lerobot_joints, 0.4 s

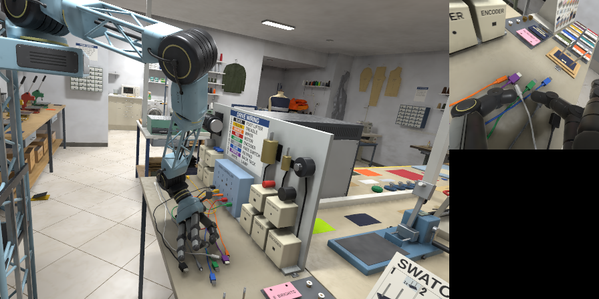R joints 45 97 23 106 25 -81 57, 551 -307 53, 36 -69 -62, -76 -61 24, 23, tips 0 -25 158, 30 125 157, 0 22 160, -30 125 157. Torso joints 950. Base. Camera 230 -982 565, 43 87 -24, 90 -41 11
{"j1.pos": 45.2, "j2.pos": 96.9, "j3.pos": 23.3, "j4.pos": 105.8, "j5.pos": 25.5, "j6.pos": -81.0, "j7.pos": 57.5, "grip.pos": 15, "thumb_x.pos": 0.0, "thumb_y.pos": -24.8, "thumb_z.pos": 157.8, "index_x.pos": 30.3, "index_y.pos": 125.0, "index_z.pos": 156.6, "middle_x.pos": 0.0, "middle_y.pos": 21.9, "middle_z.pos": 160.3, "ring_x.pos": -30.3, "ring_y.pos": 124.9, "ring_z.pos": 156.6, "t1.pos": 949.5, "forward.pos": 0.0, "left.pos": 0.0, "turn_left.pos": 0.0}

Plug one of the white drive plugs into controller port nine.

{"j1.pos": 45.9, "j2.pos": 96.7, "j3.pos": 22.0, "j4.pos": 105.8, "j5.pos": 21.7, "j6.pos": -78.9, "j7.pos": 58.4, "grip.pos": 15, "thumb_x.pos": 0.0, "thumb_y.pos": -25.4, "thumb_z.pos": 157.8, "index_x.pos": 30.3, "index_y.pos": 125.3, "index_z.pos": 156.2, "middle_x.pos": 0.0, "middle_y.pos": 21.8, "middle_z.pos": 160.3, "ring_x.pos": -30.3, "ring_y.pos": 125.0, "ring_z.pos": 156.6, "t1.pos": 949.5, "forward.pos": 0.0, "left.pos": 0.0, "turn_left.pos": 0.0}
